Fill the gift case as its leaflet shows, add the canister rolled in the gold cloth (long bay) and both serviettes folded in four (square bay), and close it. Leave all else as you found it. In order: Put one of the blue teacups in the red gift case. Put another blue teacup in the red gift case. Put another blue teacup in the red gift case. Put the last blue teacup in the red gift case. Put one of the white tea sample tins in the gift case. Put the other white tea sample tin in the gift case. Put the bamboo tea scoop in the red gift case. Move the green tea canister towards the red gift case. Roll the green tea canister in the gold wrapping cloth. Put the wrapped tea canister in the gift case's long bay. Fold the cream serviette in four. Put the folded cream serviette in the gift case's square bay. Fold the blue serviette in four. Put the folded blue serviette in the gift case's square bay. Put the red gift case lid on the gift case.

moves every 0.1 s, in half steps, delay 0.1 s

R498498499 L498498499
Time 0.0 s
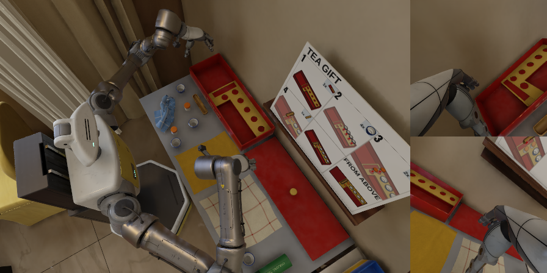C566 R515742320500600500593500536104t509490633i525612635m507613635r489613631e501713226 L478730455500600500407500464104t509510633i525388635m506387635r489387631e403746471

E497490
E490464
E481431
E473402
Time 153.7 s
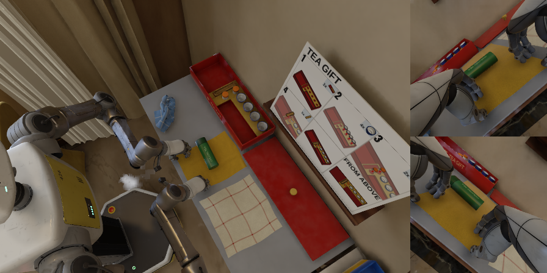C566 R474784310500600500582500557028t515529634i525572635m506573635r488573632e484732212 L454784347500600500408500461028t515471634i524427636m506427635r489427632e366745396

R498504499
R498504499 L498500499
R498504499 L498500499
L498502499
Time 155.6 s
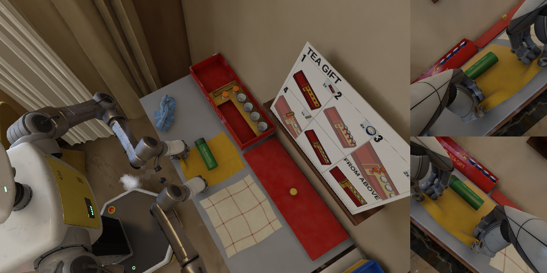C566 R474784310499600500582500558010t516537635i525564635m506563635r489559631e483732211 L454784347500600500408500461010t516463634i525437636m506438635r489440631e366746396

Rt501506500i500495500m500495500 Lt501496501i500506500m500505500
Rt501507500i500495500m500495500r500495500 Li499507500m500505500r500505500
Rt501507499i500495500m500495500 Lt501495500i499507499m500505500r500504500
Rt501508499i500494500m500494500 Lt501494500i500506499m500505500
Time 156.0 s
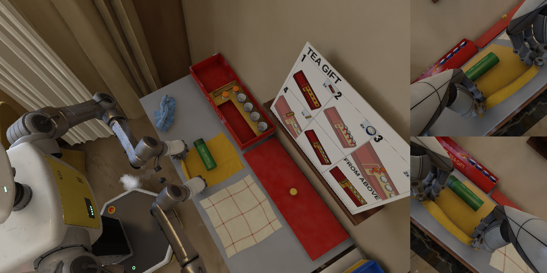C566 R474784310499600500582500558000t517543636i525558636m506557636r489553632e483732211 L454784347500600500408500461000t517460635i525444636m506444636r489447632e366746396

R500502500t501504499i499493499m500494499 Lt501493500m500505500
Rt501509497i499496498m500497498 Lt501495499i499503499m500502499
Rt502519494i497491497m499494497 Lt502487496i497508497m500504498
Rt503527490i497489495m499492496 Lt503479492i496512495m500507496
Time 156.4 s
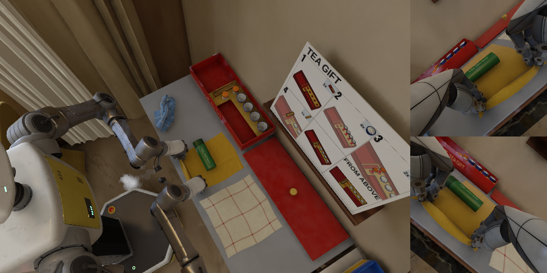C566 R474784310500600500582500558000t517542636i525554636m507555636r489552631e483732212 L454784347500600500408500461000t517459636i526445636m506446636r489449632e366746396

Rt504529489i497488495 Lt503473489i496516493m499509496
Rt503528489 L498502499t503473490
R499504497t503527489 Lt503474490
Rt503527489 Lt503476490i492512495
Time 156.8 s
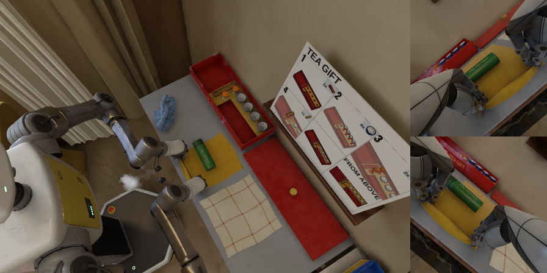C566 R474784310500600500582500558000t517544636i526556636m506555636r489552631e483732212 L455784347500600500408500461000t517455635i529448635m506447636r489449632e366746396

R499502497t503527489 L497504501t503477490
Rt503527489 Lt503477490
R499504497t503527489 L496502503t503476490i495516493
Rt503527489 Lt503476490i496517493
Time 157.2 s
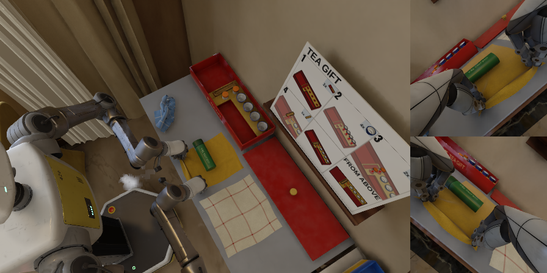C566 R474784310500600500582500558000t517544636i526556636m506555636r489552631e483732212 L455784347500600500408500461000t517455635i525444636m506447636r489449632e366746396

Rt503527489 L496504503t503476490
Rt503527489 Lt503476490
Rt503527489 L496504503t503476490
Rt503527489 Lt503476490
Rt503527489 Lt503476490
Rt503527489 L496506503t503476490
Rt503527489 Lt503476490
Rt503527489 Lt503476490
Rt503527489 Lt503476490
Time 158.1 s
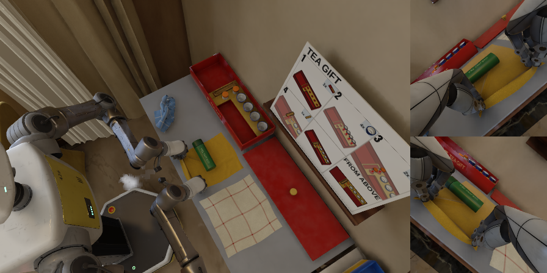C566 R473784310500600501582500558000t517544636i526556636m506555636r489552631e483732212 L455784347500600500408500461000t517456635i519442636m506448635r489449632e366746396

Rt503527489 Lt503476490
Rt503527489 Lt503476490
Rt503527489 Lt503476490
Rt503527489 Lt503476490
Rt503527489 Lt503476490
Rt503527489 Lt503476490
Rt503527489 Lt503476490
Rt503527489 Lt503476490
Rt503527489 Lt503476490
Rt503527489 Lt503476490
Rt503527489 Lt503476490
Rt503527489 Lt503476490
R500502496t503527489 L496504503t503476490
R501496498t503527489 L496498503t503476490
R503490499t503527489 L498492503t503476490
R503480502t503526489 L501482503t503476490
R503472502498500499500t503526489 L503472502t503476490
R505470503t503526489 L505468503t503476490
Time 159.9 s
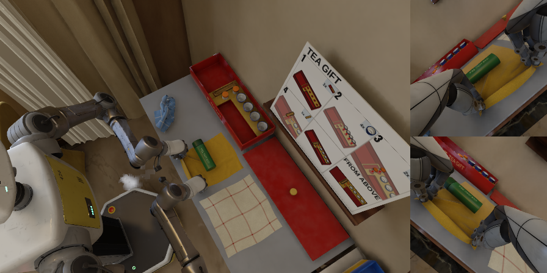C566 R474782311500600500582500558000t518545635i526556636m506555637r489552631e484731212 L455783347500600500408500461000t517456635i519443636m506448635r489449632e367745396

R509472505t503526490 L509470505t503476490
R512474507t503526490 L510474506t503476490
R516474509t503526490 L514476508t503475490
R517476510t503526489 L516476509t503476490
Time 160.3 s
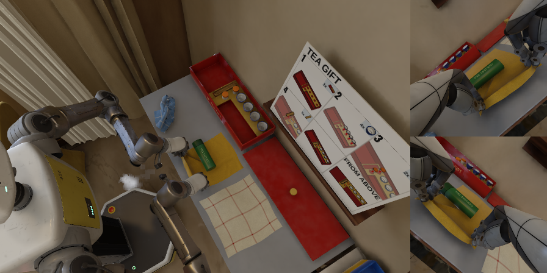C566 R476776312500600500582500558000t518546635i526556636m506556637r489552631e486729214 L457777348500600500408500461000t517456635i518443636m506448636r489449632e370744397

R517478510t503526490e516478512 L516476509t503476490
R517478510t503525490 L516478509500498500500t503475490
R517478510t503525490 L517478510t503475490e520484509
R518480512t503525490i496485494 L519480511t503475490
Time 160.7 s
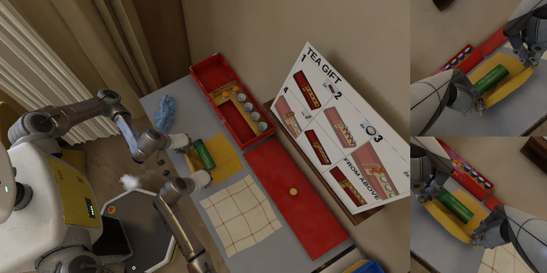C566 R480772314500600499582501558000t518546636i526556636m506556637r489552631e489725216 L461772350500600500408500460000t517457635i519443636m506448636r489449632e374742398

R520484513t503525490 L520484513t503475490
R523488513t503525490 L523488513t503475490
R523490513t503525490 L523490513t503475490
R523492513t503525490 L523492513t503475490
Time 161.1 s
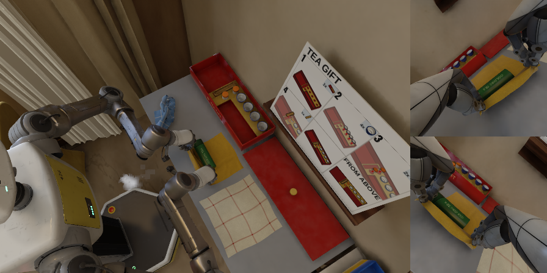C566 R485768317500600499582501558000t518546636i526556636m506556637r489552631e491722217 L466769353499600500408499460000t517457635i519443636m506448636r489449632e377739400

R523494513t503525490 L523492513t503475490
R524494514t503525490 L523494515t503475490
R524494514t503525490 L522496514t503475490
R519496511t503525490 L517496510t503475490
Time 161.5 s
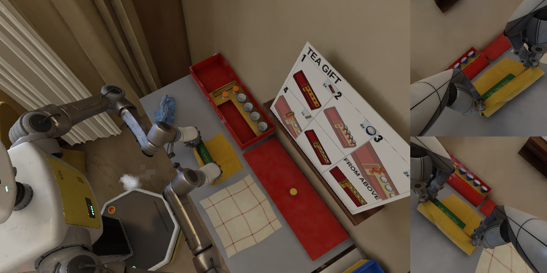C566 R490767320500600499582501558000t518546635i526556636m506556637r489552631e492720219 L471768356499600500408500460000t517457635i519443636m506448636r489449632e380737400

R512496507t503525490 L514496508t503475490
Rt503525490 Lt503475490
R500498500t503525490 Lt503475490
Rt503525490 Lt503475490
